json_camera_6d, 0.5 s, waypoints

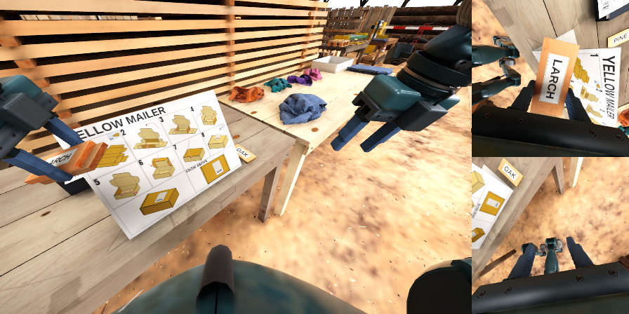R 232 -25 310, -16 60 78, 98 3 18, 60. L -289 4 276, 12 59 80, -8 -80 60, 54. Base. Camera 449, 0 -75 -66
{"right": {"position": [0.232, -0.025, 0.310], "rotation": [-0.081, -0.800, 0.595, 0.983, 0.033, 0.179], "gripper": 0.060}, "left": {"position": [-0.289, 0.004, 0.276], "rotation": [-0.990, 0.131, 0.050, -0.075, -0.798, 0.598], "gripper": 0.054}, "base": [0.000, 0.000, 0.000]}

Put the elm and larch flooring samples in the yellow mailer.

{"right": {"position": [0.232, -0.025, 0.310], "rotation": [-0.081, -0.800, 0.594, 0.983, 0.033, 0.179], "gripper": 0.060}, "left": {"position": [-0.290, 0.004, 0.276], "rotation": [-0.990, 0.131, 0.050, -0.075, -0.798, 0.598], "gripper": 0.045}, "base": [0.036, 0.004, 0.124]}
